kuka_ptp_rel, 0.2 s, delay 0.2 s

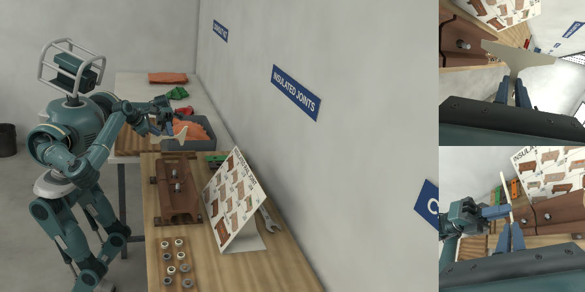R joints 96 38 -61 123 -94 73 66, 405 -7 365, 44 63 -64, 50 -76 -41, 6. L joints 74 51 -52 127 -103 53 110, 447 48 333, 50 -77 -41, 22 -34 91, 14. Torso joints 394. Base. Camera 890 -1324 1018, -15 88 -45, 97 21 9

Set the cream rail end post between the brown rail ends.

R: GRIP(0.0)
L: GRIP(25.5)
